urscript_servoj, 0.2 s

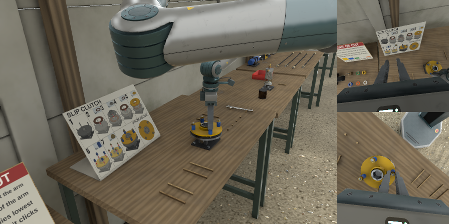R joints 76 21 -104 94 -105 72 -132, 575 -58 122, 0 0 -100, -48 87 0, 18. L joints 82 47 -64 113 -114 98 60, 674 265 466, 48 1 -88, 2 -100 0, 28. Torso joints 930. Base. Camera 97 856 628, 57 -73 -39, -80 -60 -5
servoj([1.3222, 0.3619, -1.8205, 1.6328, -1.8410, 1.2539, -2.3034]) # right
rq_move(219) # right
servoj([1.4332, 0.8193, -1.1183, 1.9723, -1.9857, 1.7027, 1.0458]) # left
rq_move(200) # left
set_torso([0.930])
set_base([0.000, 0.000, 0.0000])

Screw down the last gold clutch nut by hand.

servoj([1.3203, 0.3614, -1.8199, 1.6299, -1.8412, 1.2538, -2.2996]) # right
rq_move(242) # right
